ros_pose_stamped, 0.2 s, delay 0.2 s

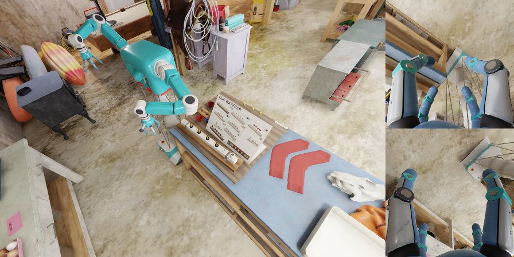R 311 -374 1236, 1 1 -100, 1 100 1, 126, tips 0 -73 123, 72 0 123, 0 72 123, -72 0 123. L 334 395 1021, 1 0 -100, 97 -23 1, 68, tips 0 41 123, 40 0 123, 0 -41 123, -40 0 123. Base. Camera 532 1154 1849, -36 -51 -78, -70 70 -14
right_pose: {position: {x: 0.3111, y: -0.3743, z: 1.2361}, orientation: {x: 0.007, y: 1.000, z: 0.006, w: 0.005}}
right_gripper: {position: 0.1261}
right_thumb: {thumb_x: 0.0000, thumb_y: -0.0726, thumb_z: 0.1232}
right_index: {index_x: 0.0724, index_y: 0.0000, index_z: 0.1233}
right_middle: {middle_x: 0.0000, middle_y: 0.0724, middle_z: 0.1233}
right_ring: {ring_x: -0.0725, ring_y: 0.0000, ring_z: 0.1232}
left_pose: {position: {x: 0.3343, y: 0.3954, z: 1.0209}, orientation: {x: 0.783, y: 0.622, z: 0.002, w: 0.004}}
left_gripper: {position: 0.0681}
left_thumb: {thumb_x: 0.0000, thumb_y: 0.0408, thumb_z: 0.1231}
left_index: {index_x: 0.0404, index_y: 0.0000, index_z: 0.1228}
left_middle: {middle_x: 0.0000, middle_y: -0.0408, middle_z: 0.1228}
left_ring: {ring_x: -0.0402, ring_y: 0.0000, ring_z: 0.1228}
base: {forward: 0.0000, left: 0.0000, turn_left: 0.000}

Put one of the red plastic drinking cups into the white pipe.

right_pose: {position: {x: 0.3104, y: -0.3735, z: 1.2361}, orientation: {x: 0.007, y: 1.000, z: 0.006, w: 0.006}}
right_thumb: {thumb_x: 0.0000, thumb_y: -0.0725, thumb_z: 0.1232}
right_index: {index_x: 0.0723, index_y: 0.0000, index_z: 0.1233}
right_middle: {middle_x: 0.0000, middle_y: 0.0723, middle_z: 0.1233}
right_ring: {ring_x: -0.0723, ring_y: 0.0000, ring_z: 0.1233}
left_pose: {position: {x: 0.3329, y: 0.3957, z: 1.0211}, orientation: {x: 0.783, y: 0.622, z: 0.003, w: 0.004}}
left_gripper: {position: 0.0684}
left_thumb: {thumb_x: 0.0000, thumb_y: 0.0410, thumb_z: 0.1230}
left_index: {index_x: 0.0405, index_y: 0.0000, index_z: 0.1226}
left_middle: {middle_x: 0.0000, middle_y: -0.0409, middle_z: 0.1228}
left_ring: {ring_x: -0.0404, ring_y: 0.0000, ring_z: 0.1226}
base: {forward: -0.0901, left: -0.0163, turn_left: 0.198}
